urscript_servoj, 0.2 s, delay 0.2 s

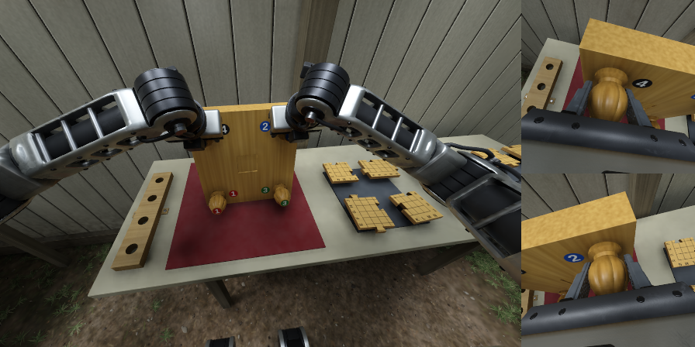R joints 68 33 -56 117 -142 98 61, 522 -118 1034, 71 3 -70, 3 -100 -1, 52. L joints 77 30 -68 116 -140 100 73, 513 92 1035, 71 3 -70, 3 -100 -1, 52. Torso joints 389. Base. Camera 122 -9 1267, 73 -8 -68, -11 -99 0
servoj([1.1801, 0.5770, -0.9845, 2.0424, -2.4853, 1.7087, 1.0611]) # right
rq_move(134) # right
servoj([1.3405, 0.5243, -1.1824, 2.0237, -2.4447, 1.7408, 1.2666]) # left
rq_move(134) # left
set_torso([0.389])
set_base([0.000, 0.000, 0.0000])

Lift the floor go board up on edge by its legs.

servoj([1.2108, 0.6370, -1.0647, 2.1718, -2.4442, 1.7375, 1.1797]) # right
rq_move(158) # right
servoj([1.3817, 0.5672, -1.2620, 2.1504, -2.3970, 1.7654, 1.3939]) # left
rq_move(157) # left
set_base([0.000, 0.000, 0.0002])
